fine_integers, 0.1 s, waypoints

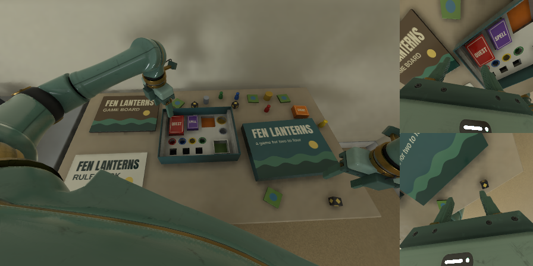R 384 -291 133, 1 0 -100, 1 -100 0, 60. L 447 299 112, -1 0 -100, -41 -91 1, 72. Base. Camera 129 26 563, 49 20 -85, 37 -93 0
38391,-29068,13341,31381,86,113,6034,44654,29927,11161,30676,-6631,-175,7205,0,0,0

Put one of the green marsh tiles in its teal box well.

38340,-29084,13339,31343,92,279,6034,54618,31741,7406,31032,-4451,-64,7205,-3,-4,-1
